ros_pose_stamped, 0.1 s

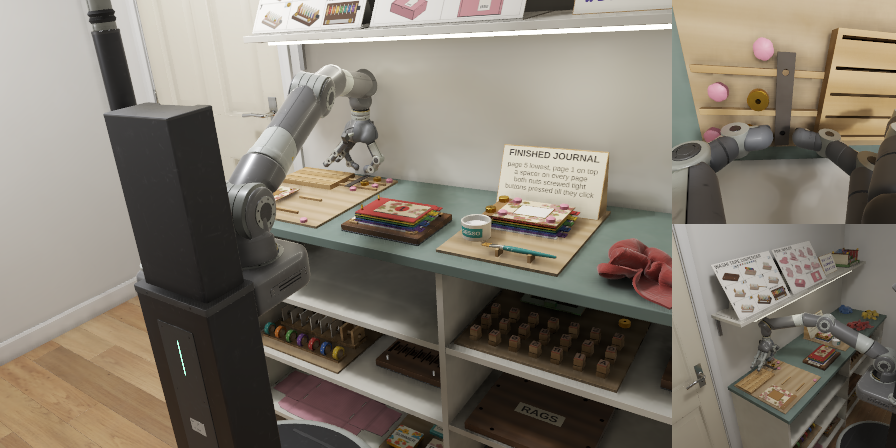R 776 212 868, 0 10 -99, 0 99 10, 20, tips 0 -24 158, 30 120 161, 0 19 159, -30 119 162. Base. Camera -722 -909 1435, 71 60 -37, 61 -79 -11
pose: {position: {x: 0.7758, y: 0.2124, z: 0.8677}, orientation: {x: -0.002, y: 0.999, z: 0.052, w: 0.002}}
gripper: {position: 0.0197}
thumb: {thumb_x: 0.0000, thumb_y: -0.0239, thumb_z: 0.1576}
index: {index_x: 0.0303, index_y: 0.1204, index_z: 0.1608}
middle: {middle_x: 0.0000, middle_y: 0.0191, middle_z: 0.1594}
ring: {ring_x: -0.0303, ring_y: 0.1192, ring_z: 0.1618}
base: {forward: 0.0000, left: 0.0000, turn_left: 0.000}

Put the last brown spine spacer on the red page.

pose: {position: {x: 0.7762, y: 0.2148, z: 0.8485}, orientation: {x: -0.002, y: 0.999, z: 0.052, w: 0.002}}
gripper: {position: 0.0204}
thumb: {thumb_x: 0.0000, thumb_y: -0.0227, thumb_z: 0.1581}
index: {index_x: 0.0303, index_y: 0.1234, index_z: 0.1578}
middle: {middle_x: 0.0000, middle_y: 0.0210, middle_z: 0.1602}
ring: {ring_x: -0.0303, ring_y: 0.1247, ring_z: 0.1574}
